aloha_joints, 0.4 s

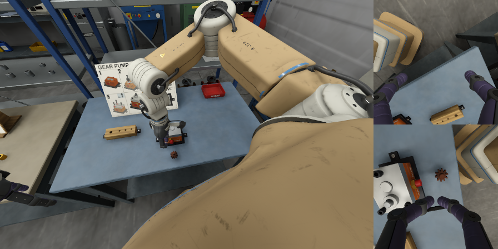R joints 103 18 -112 111 -70 5 48, 335 -165 125, -1 -1 -100, -70 72 0, 4, tips 0 -11 146, 0 10 147. L joints 114 29 -116 102 -71 17 11, 401 234 192, 1 -2 -100, 86 50 0, 97, tips 0 57 146, 0 -56 146. Torso joints 596. Base. Head -41 52. Camera 71 -53 599, 46 -40 -79, -66 -75 0
[1.986, 0.507, -2.025, 1.775, -1.233, 0.296, 0.199, 0.77, 0.000, 0.057, 0.146, 0.000, -0.056, 0.146, 1.790, 0.313, -1.953, 1.946, -1.217, 0.083, 0.837, 0.04, 0.000, -0.011, 0.146, 0.000, 0.010, 0.147, 0.596, 0.000, 0.000, 0.000, -0.720, 0.910]

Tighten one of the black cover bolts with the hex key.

[1.988, 0.505, -2.025, 1.768, -1.235, 0.300, 0.193, 0.77, 0.000, 0.057, 0.146, 0.000, -0.056, 0.146, 1.795, 0.263, -1.961, 1.888, -1.195, 0.094, 0.972, 0.14, 0.000, -0.010, 0.146, 0.000, 0.023, 0.150, 0.595, 0.000, 0.000, 0.000, -0.719, 0.910]
